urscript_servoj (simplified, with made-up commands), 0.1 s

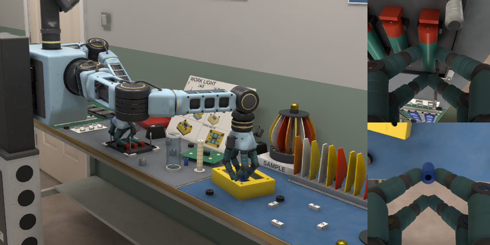R joints 100 105 -99 83 -93 90 -113, 304 -646 105, 0 0 -100, 4 -100 0, 9, tips 19 -13 130, 19 12 130, -19 5 130, -19 -6 130. L joints 97 0 -114 104 -90 91 -76, 337 24 39, 11 42 -90, -99 0 -12, 10, tips 18 12 129, 19 -14 131, -19 -5 128, -19 4 128. Torso joints 653. Base. Camera -656 -1522 604, 63 73 -26, 76 -64 2
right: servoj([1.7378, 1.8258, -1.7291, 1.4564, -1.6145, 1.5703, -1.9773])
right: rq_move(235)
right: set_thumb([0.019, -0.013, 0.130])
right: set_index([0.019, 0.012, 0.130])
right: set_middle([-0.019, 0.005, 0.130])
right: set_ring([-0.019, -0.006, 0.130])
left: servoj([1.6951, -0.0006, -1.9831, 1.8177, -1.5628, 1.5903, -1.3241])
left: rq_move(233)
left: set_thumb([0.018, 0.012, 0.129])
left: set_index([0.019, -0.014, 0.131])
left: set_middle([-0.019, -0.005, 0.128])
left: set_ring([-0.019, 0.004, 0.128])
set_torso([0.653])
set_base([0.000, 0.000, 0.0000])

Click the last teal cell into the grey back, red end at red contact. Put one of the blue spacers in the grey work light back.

right: servoj([1.7375, 1.8227, -1.7296, 1.4540, -1.6142, 1.5707, -1.9766])
right: rq_move(255)
right: set_thumb([0.019, 0.000, 0.125])
right: set_index([0.019, -0.011, 0.118])
right: set_middle([-0.019, -0.015, 0.118])
right: set_ring([-0.019, 0.015, 0.118])
left: servoj([1.6695, -0.0098, -2.0097, 1.7985, -1.5866, 1.5675, -1.3249])
left: rq_move(255)
left: set_thumb([0.018, -0.015, 0.113])
left: set_index([0.019, 0.028, 0.099])
left: set_middle([-0.019, 0.027, 0.102])
left: set_ring([-0.019, -0.028, 0.101])
